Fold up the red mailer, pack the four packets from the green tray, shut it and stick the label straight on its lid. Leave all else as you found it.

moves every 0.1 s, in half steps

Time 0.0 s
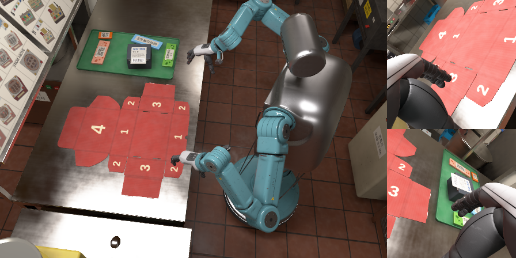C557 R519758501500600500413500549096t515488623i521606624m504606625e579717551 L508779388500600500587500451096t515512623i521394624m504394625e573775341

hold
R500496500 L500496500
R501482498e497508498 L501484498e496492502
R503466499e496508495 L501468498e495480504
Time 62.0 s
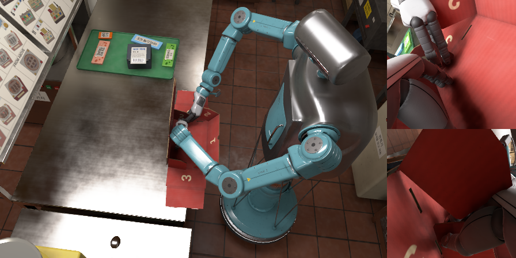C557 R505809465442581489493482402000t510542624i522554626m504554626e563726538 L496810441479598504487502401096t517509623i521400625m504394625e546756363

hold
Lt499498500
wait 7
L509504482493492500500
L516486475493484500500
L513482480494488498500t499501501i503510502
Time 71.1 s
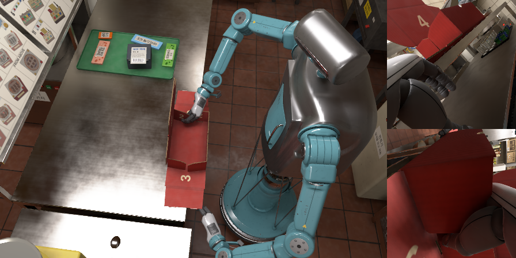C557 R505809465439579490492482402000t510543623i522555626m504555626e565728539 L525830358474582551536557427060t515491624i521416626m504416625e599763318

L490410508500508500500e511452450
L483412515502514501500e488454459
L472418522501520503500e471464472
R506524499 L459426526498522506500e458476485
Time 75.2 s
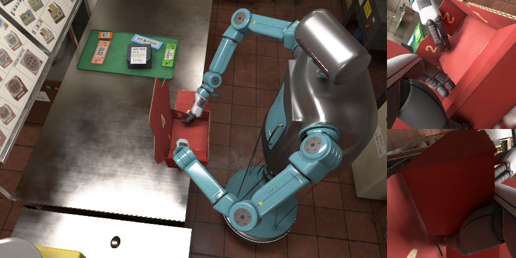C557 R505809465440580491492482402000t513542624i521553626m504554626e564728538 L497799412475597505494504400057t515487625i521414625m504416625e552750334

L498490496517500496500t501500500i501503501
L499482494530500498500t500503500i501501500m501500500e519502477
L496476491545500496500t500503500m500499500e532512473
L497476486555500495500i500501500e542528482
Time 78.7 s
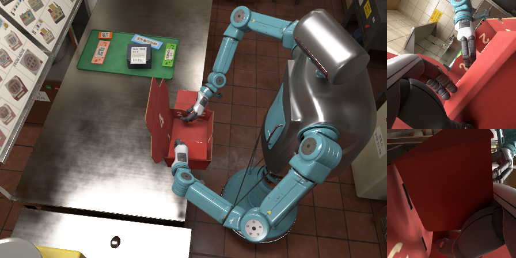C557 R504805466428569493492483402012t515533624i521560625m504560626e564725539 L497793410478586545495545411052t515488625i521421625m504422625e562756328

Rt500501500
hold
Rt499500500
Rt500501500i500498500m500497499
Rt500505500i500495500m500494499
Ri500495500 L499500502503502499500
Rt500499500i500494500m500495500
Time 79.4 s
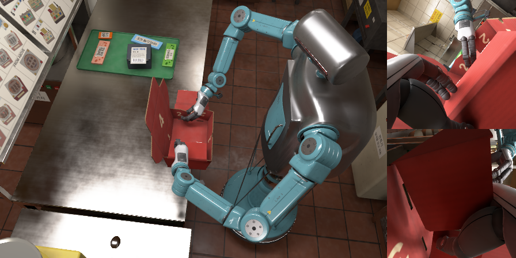C557 R504805466428570493492483402005t515536624i521557626m504556625e564725539 L497793410479586546495546411052t515488625i521421625m504422625e562756329

Rt500498500i500494500m500496500 L500500500503500499500
Rt499500500m500498500 L500500500504498500500
Rt500508498i500497498
R503506499501500498500t501516495i500494496m501498498
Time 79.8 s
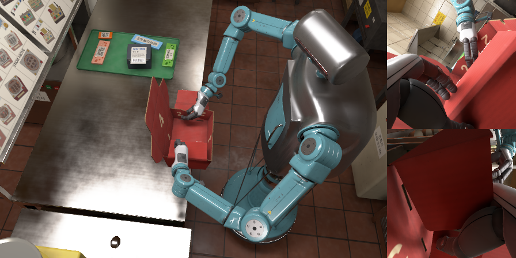C557 R504805466428570493492483402001t515536624i521551626m504553625e564725539 L497793410478585548495548413052t515488625i521421625m504422625e562757329

R504512500499500497500t502520493i499491495m501495497
R506518499t502517494i499490495
R507522500500498496500i499489495
R509528501500498496500
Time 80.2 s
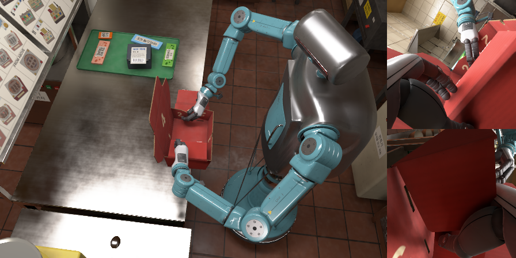C557 R504806466430571493492482402000t514540624i521552625m504553625e564725539 L497792410478585548495548413052t515488625i521421625m504422625e562757329

R508532503
R508530503500500500500t502516494i499490496
hold
hold
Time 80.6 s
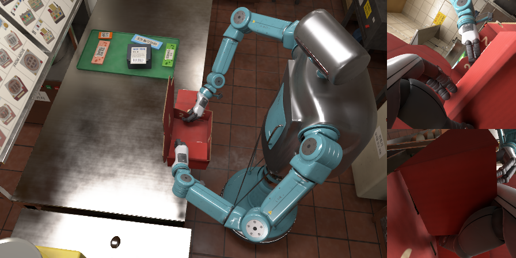C557 R505807465433574493491482402000t514541623i521553625m504553624e564726538 L497792410478585548495548413052t515488625i521421625m504422625e562757329

hold
R506522502501500510500 L497502501496500500500
R506522502501500513500 L498506499491500499500
R508524503501500513500 L497506501490500501500
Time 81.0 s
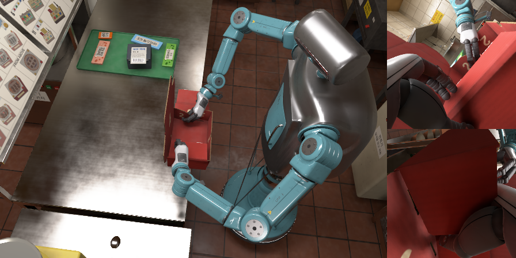C557 R505807465432573493492483402000t515541623i521554625m504553625e564726538 L497793410479586546495546411051t515488625i521421625m504422625e562756329

R507524504501502513500 L497506501486500500500
Re515532502 L498510506473502502500t500503500i500494500m500493500
R504524505501500510500 L498516511458502502500i500493500m500492500
L499520513451500502500i500493500m500492500
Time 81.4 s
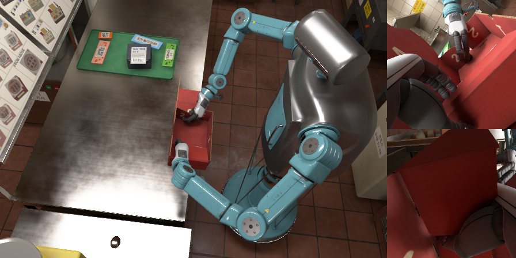C557 R505807465430571494491483402000t515541623i521554625m504553625e565727539 L497795410478593529494528404057t515489625i521417625m504417626e557752329

L499522513453498503500i500496500m500498500
L497516508469500504500
L496506502487500501500m500502500
L497502501i500501500
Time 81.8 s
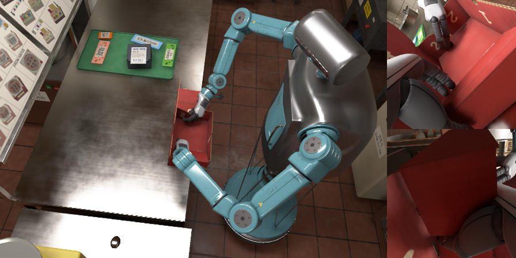C557 R505807465430571494492483402000t515541623i521554625m504553625e565727539 L497798411476597507494505400062t515490625i521413625m504414626e552749332

Li500502500
hold
R502524504500500507500 Li500502500
R501524503499500502500 Li500502500
R500524504498498499500 Li500503500m500502499
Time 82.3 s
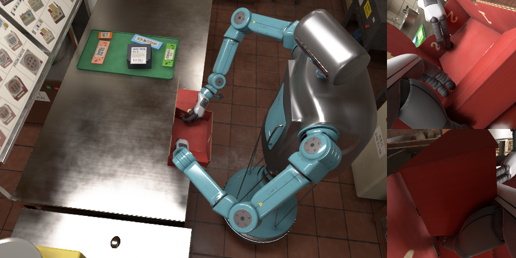C557 R505808465432573493491483402000t515541623i521554625m504553625e565727539 L497798411476597507494505400061t515490625i521414625m504415625e552749332

R500524504499498497500 Lm500501499
hold
R501520503500500504500 Li500503500m500499500
hold
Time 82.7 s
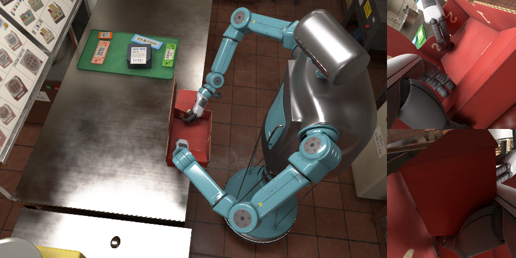C557 R505808465435576493491483402000t515541623i521554625m504553625e564726539 L497798411476597507494506400060t515490625i521415625m504416625e552749332

R502520504 Lm500499501
hold
Lt500499499i500502500m500503500
L500500504t500497499i500501500m500505500
L499500509t500497500m500505500
L499504509t500495500m500505500
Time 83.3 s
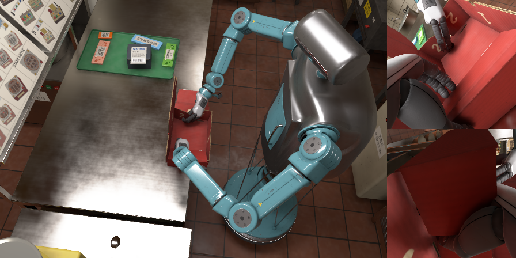C557 R505808465435576493491483402000t515541623i521554625m504553625e564726539 L497798412476597507494505400057t515489624i521416625m504419625e552749332

L501508506497502501500t500493500i500504500m500501500
L501514503496502500500t501480497i500512499m500505499
L498516499494500498500t503469493i500520497m500509497e495496504
L498518499494500498500t504468492i500520497m500510497e496496502
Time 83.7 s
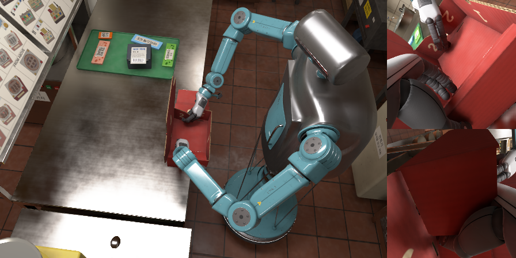C557 R505808465435576493491483402000t515541623i521554625m504553625e564726539 L497800411476597504494502400043t514481623i521424625m504424624e551749333

L502520501496500500500t504473493i500515497m500509498
L501514506497500501500t503487497i500507499m500506500
Lt503496501i500500501m500501502
L502508508t503501502i500497501m500498502
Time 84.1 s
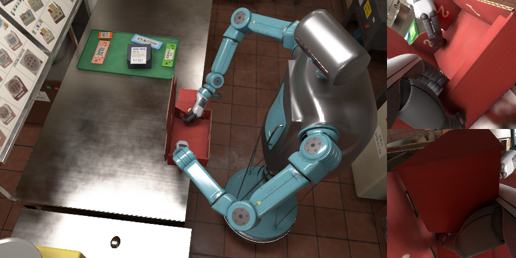C557 R505808466435576493491483402000t515541623i521555626m504553624e564727539 L497802411475597501494500400022t514471622i521434623m504433623e551749333

Lt503502501i500495501m500496501
Lt502502501i500495501m500497501
Lt502502501i500496501
Lt501499500i500500501m500501500
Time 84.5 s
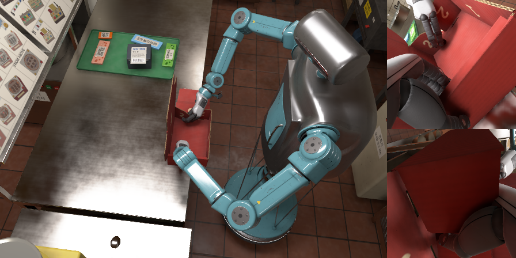C557 R505808466435576493491483402000t515541623i521555626m504553624e564727539 L497802412475597502493500400033t516476624i521428625m504429625e551749334

L497510501498500499500t501489498i500507499m500505499
L497520498493500500500t502477494i499515497m500509498
L498526496490500501500t503469489i499520494m500511497
L498526499490500501500
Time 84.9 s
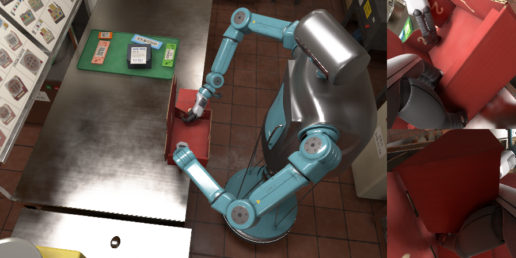C557 R505808466435576493491483402000t515541623i521555626m504553624e564727539 L497805410475597497494496400015t515467622i520439623m504437623e551749334

L500524504493500500500t504474490i500513496m501508498
L501518506t504479492i500509497
L502516504497502498500t503479492i500509497
L502518501497502498500
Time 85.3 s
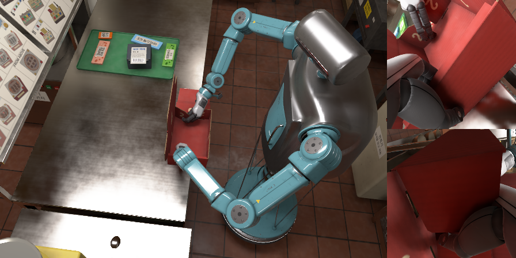C557 R505808466435575493491483402000t515541623i521555626m504553624e564727539 L497806409474597494494492400004t515462621i521444622m505442622e550749335

L500518500
L499518497504500498500
L500518493511500498500
L501518491517500496500
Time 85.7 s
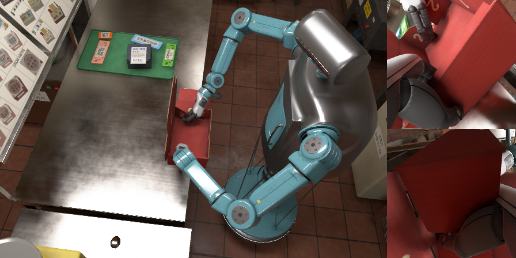C557 R505808466435575493491483402000t515541623i521555626m504553624e564727539 L497806409475597498494496400004t515461621i521442622m505441622e551750334

L499518490521500497500t504478490i499514495m500507498
L499518490521500497500
L499518487521500497500
L497518486521500497500t504480492i500516494m500510496
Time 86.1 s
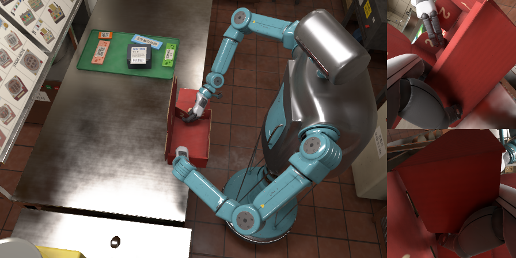C557 R505808466435575493491483402000t515541623i521555626m504553624e564727539 L497806408476596513494512401003t514458620i520441623m505439624e555752331

L498518485523500498500
L498516485521500497500t504482493i500518493m500512495
L497516486515500498500
hold
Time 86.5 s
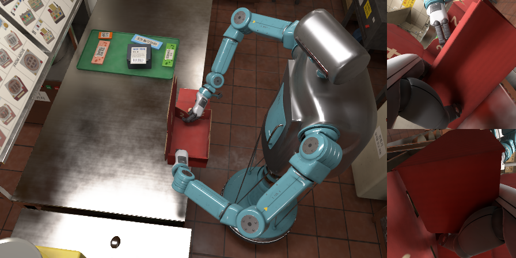C557 R505808466435576493491483402000t515541623i521555626m504553624e564727539 L497806408477593528493527404003t514457620i521440624m504438625e559755330

hold
L498516489497500501500
L500514493490500508500t504490496i500513495m500509496
L501514498482500517500t503497500i500509497m500507497
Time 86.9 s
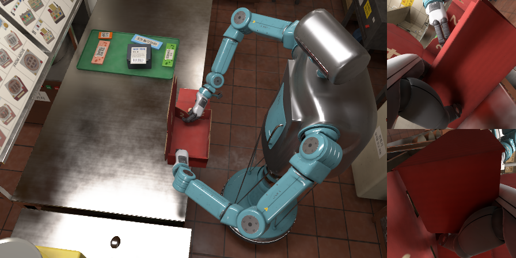C557 R505808466435575493491483402000t515541623i521555626m504553624e564727539 L497806408475593525493524403003t514457620i521439624m504438625e559754329

L501512503478500524500t503501501i500506498m500506497
L500512507477498525500t502504502i499504499m500505498
L501510510475498524500t502504501i500503499
L501506510478498524500t501503501i500501500m500503499
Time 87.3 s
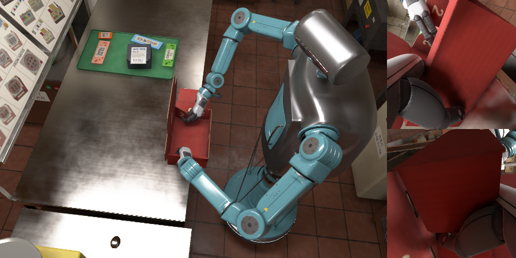C557 R505808466435575493491483402000t515541623i521555626m504553624e564727539 L497807409459591509491506401007t516462623i521441624m504441624e559753328

L500508507488498523500t501500500i500501500m500502500
L501512503498500522500t500499500m500501500
L500516500500500514500m500500501
L498518499i500499500
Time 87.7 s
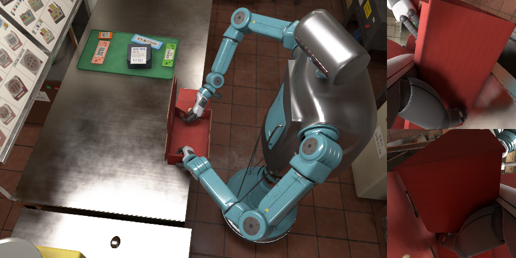C557 R505808466435575493491483402000t515541623i521555626m504553624e564727539 L497808409446584505492500400009t516465623i521441624m504441624e561755328

L498518499t499499500
hold
hold
Li500500501
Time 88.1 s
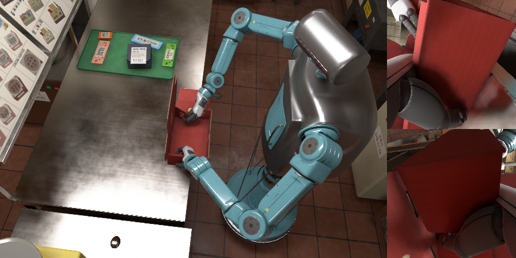C557 R505808466435575493491483402000t515541623i521555626m504553624e564727539 L497808410446584505492500400011t515466624i521440624m504441625e561755328

hold
hold
Lt500497500
R503516502500498504500t501508497i499493497m500498499 Lm500501500
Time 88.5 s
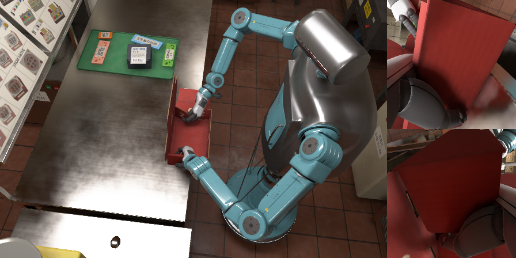C557 R505808466435575493491483402000t515541623i521555626m504553624e564727539 L497808410447584505492500400011t515466624i521440625m504441625e561755328

R505514503499498502500t500501500i500499500m500499500
R505510503500500500500t500499500i500501500m500501500 Lt500496499i500501500
R507508504499500497500t500498500i500501500m500501500 L498516496
R507506504499500497500t500498500i500502500m500502500
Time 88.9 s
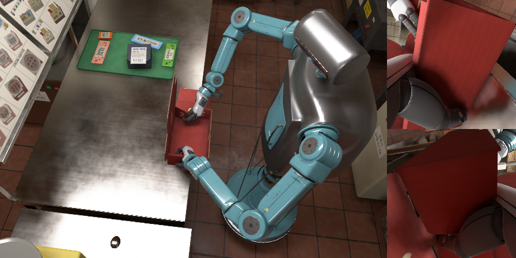C557 R506809466437577493491483402001t515539623i521557626m504554625e564726539 L497808410447584505492500400010t515466624i521440625m504441625e561755328

R507502504498500496500t500498500i500503500m500503500 Lt500497499
R505492503499500494500t501491501i500508500m500510500
R504480505498498492500t501482500i500513499m500514500
R504458509498498485500t501476500i500516499m500517500 L498518496
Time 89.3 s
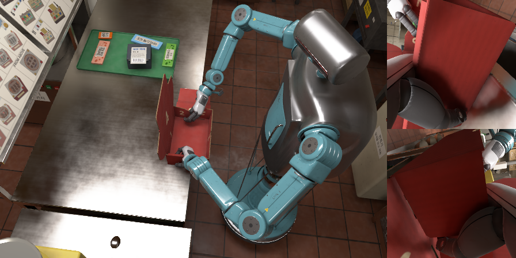C557 R507807467441581492490483402017t515531624i521564626m504563625e565723540 L497808410447584504492500400010t515466624i521440625m504441625e561755328

R506436516496496476500t500479500i500518500m500519501 L498524496
R509414520493494467500t499486500i500515500m500516500 L499530494
R512400529490492456500i500510500m500511500e532446535 L498536492t501497499
R512410529491492459500 L498540492
